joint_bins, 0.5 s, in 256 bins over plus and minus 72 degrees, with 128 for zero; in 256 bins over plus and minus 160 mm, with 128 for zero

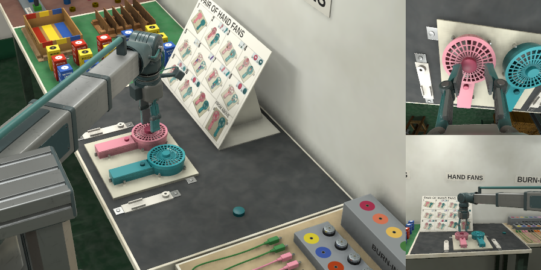R joints 45 85 142 142 0 -85 35, 578 -520 75, 0 0 -100, -98 -18 0, 36. Torso joints 659. Camera -844 -40 1084, 75 -33 -58, -41 -91 -1

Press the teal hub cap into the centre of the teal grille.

143 128 107 107 128 128 113 96 128
